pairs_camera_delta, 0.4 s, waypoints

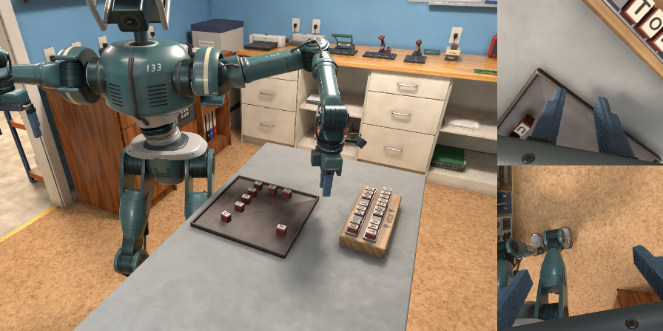R -657 -94 1003, 1 87 50, -100 -4 8, 110. L 211 62 975, 1 86 51, -1 51 -86, 32. Base. Camera 1488, -1 -87 -50

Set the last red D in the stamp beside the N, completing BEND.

R: position x=+0 y=+0 z=+0 | L: position x=-91 y=+8 z=-10 rotation rx=+0.4 ry=+37.7 rz=+22.5 | base forward=+0 left=+0 turn_left=+0.0
